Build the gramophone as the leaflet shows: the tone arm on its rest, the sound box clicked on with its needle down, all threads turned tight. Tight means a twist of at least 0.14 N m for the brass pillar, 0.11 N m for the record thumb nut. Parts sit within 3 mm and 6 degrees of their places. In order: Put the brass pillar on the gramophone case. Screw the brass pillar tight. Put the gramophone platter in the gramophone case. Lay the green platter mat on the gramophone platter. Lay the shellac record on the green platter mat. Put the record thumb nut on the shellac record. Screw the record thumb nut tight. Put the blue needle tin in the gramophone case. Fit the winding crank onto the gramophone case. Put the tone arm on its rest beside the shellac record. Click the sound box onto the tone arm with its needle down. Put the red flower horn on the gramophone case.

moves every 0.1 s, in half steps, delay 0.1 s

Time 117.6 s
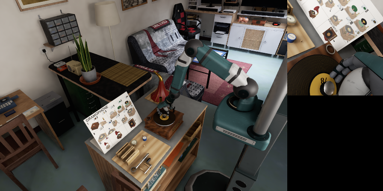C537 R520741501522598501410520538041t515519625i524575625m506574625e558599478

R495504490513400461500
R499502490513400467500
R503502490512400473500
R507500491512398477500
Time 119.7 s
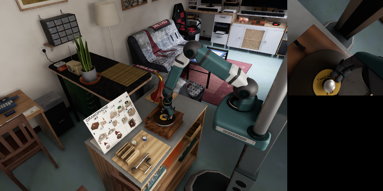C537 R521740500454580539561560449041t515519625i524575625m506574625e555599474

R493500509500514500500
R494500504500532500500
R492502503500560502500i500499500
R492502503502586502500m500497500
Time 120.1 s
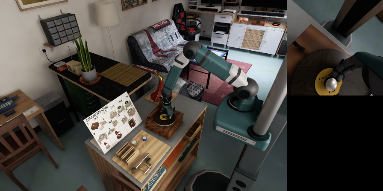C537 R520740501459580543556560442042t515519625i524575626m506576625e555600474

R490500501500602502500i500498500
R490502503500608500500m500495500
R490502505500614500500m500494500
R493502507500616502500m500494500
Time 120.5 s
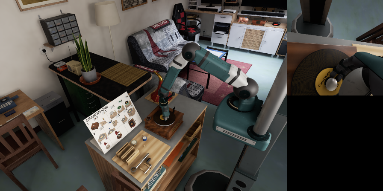C537 R521740501495580560507560420042t515519625i524575626m506578625e553602473

R493502509502618502500i499498500m500493500
R497502510500620502500i499498499m500493499
R499502510500620500500i499497499m500493499
R501502510500622500500m500492498
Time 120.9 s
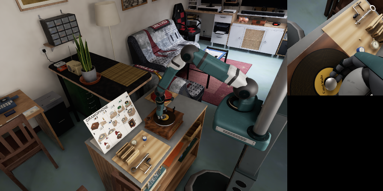C537 R520740501541580544445560442042t515519625i524575626m506577626e552605475

R503502510500622500500
R507500507500624500500
R506500505500624500500m500492498
R508500505500624500500i499497500
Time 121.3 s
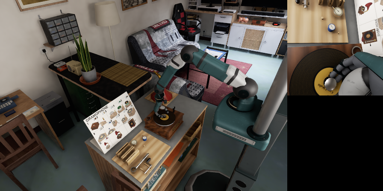C537 R520740501560580497420560504041t515519625i524575625m506576626e554607479

R510500503500622500500
R510500501500620500500
R510500499500620500500
R512500497500618500500
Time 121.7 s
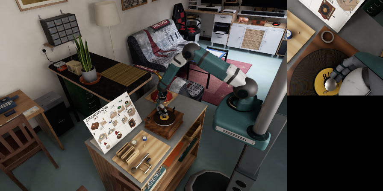C537 R520740501536580452452560564041t515519625i523574625m506575626e557606482

R512500497498618498500m500491497
R509500493498616498500
R507500491500614498500i500499500
R507500491500612500500
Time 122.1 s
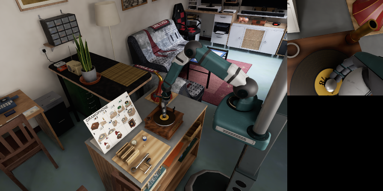C537 R520740501488580441515560578040t515519625i523573625m507576626e559603483

R505500490500610500500
R501500490500610500500m499490497
R499500490500610498500
R497500490500606498500m499489497
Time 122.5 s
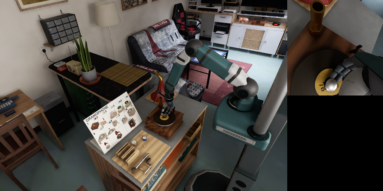C537 R520740501449580467567560544041t515519625i523574625m507576625e559600481

R495498490500602500500i501500500
R493498493500596500500
R492498497500574500500
R492500499500548502500
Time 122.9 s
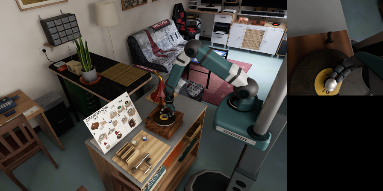C537 R520740501441580509579560488040t515519625i524574625m506575625e557600477

R500500500502524502500
R508498497m501490498
R508498497i499500500
Rm501495499
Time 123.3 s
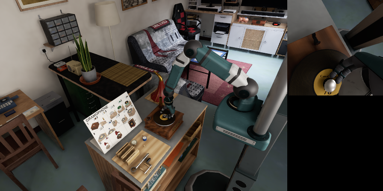C537 R521740500444580522574560471038t515519625i524574625m506570624e557599476

R500500502500500500500
Rm500499500
R498500502500498500500m500501500
R498500504500488500500m500502500
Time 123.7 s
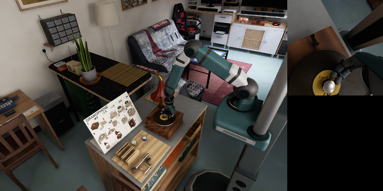C537 R522740500444580522574560471037t515519625i523574625m507568624e557599476

R500500506500470500500m500503501
R501502510500444500500m500503501
R501502512500420500500m500503501
R499500512500404500500m500503500
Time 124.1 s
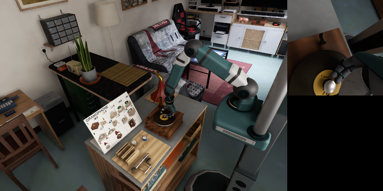C537 R522740501441580509579560487038t515519625i523574625m507571625e558599477

R497500512500398502500m500502500
R495500512500396502500
R493500511500394500500
R491500509500390500500
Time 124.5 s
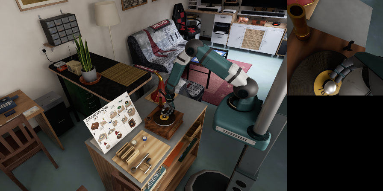C537 R521740502449580468568560542040t515519625i523574625m507574625e560600481

R489500507500388500500
R486500505500388500500
R486498501500386500500
R486500497500382500500
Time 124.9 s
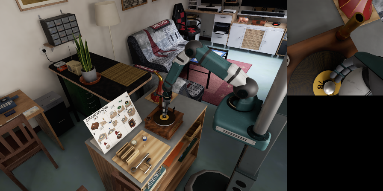C537 R520740502487580441517560578040t515519625i523574625m507574625e559603484

R486500495500380500500
R487500493500380500500
R489500491500378502500
R491498489500378502500
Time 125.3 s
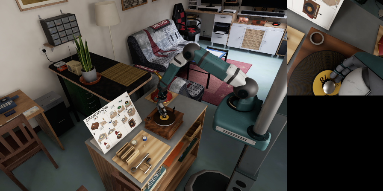C537 R519740502536580452452561564040t515519625i523574625m507574625e556607483

R493498487500378500500
R499500484500376500500
R501500484500378500500
R505500486500378500500
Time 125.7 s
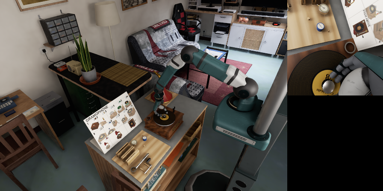C537 R519740501560580498420560503040t515519625i523574625m507574625e553608478

R507500485500378500500
R509500489500378500500
R511500491500380500500
R516500495500384498500
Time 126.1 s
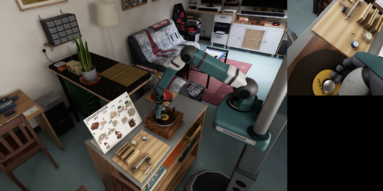C537 R519740500540580545447560441040t515519625i523574625m507574625e552605474

R516498497500386498500
R514500499500386500500
R512500501500390500500
R512500505500396500500
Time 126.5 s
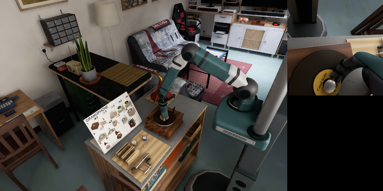C537 R520740499493580560508560421040t515519625i523574625m507574625e553602472

R513500507500404500500
R508500505500428500500
R504498504500454500500
R500500502500478500500
